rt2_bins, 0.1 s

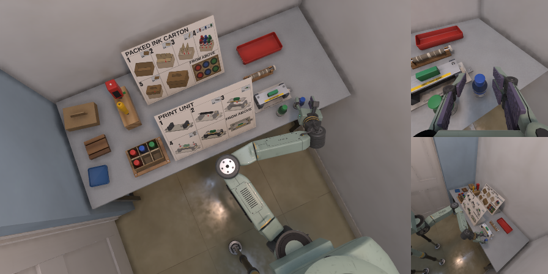R 706 -393 112, 70 -42 -58, -52 -85 0, 52. Base. Camera 504 200 1295, 20 -10 -97, -43 -90 0

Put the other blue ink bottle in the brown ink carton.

0 130 126 125 128 128 128 174 128 128 128
